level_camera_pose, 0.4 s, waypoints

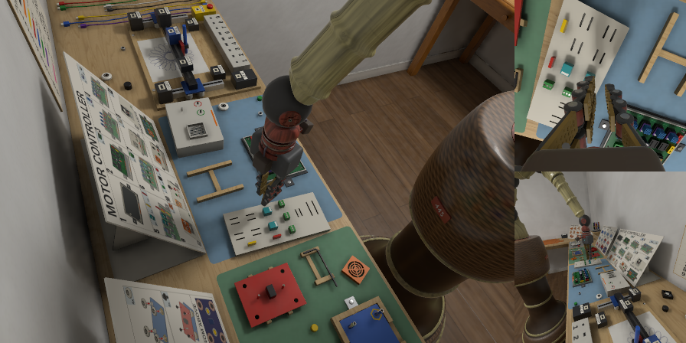R 88 673 429, -1 100 1, -72 -1 69, 14. Base. Camera 755, 8 81 58, 99 -10 0
R522668357499600501428499569014 B500500500

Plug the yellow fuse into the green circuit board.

R517672334500600499465500594014
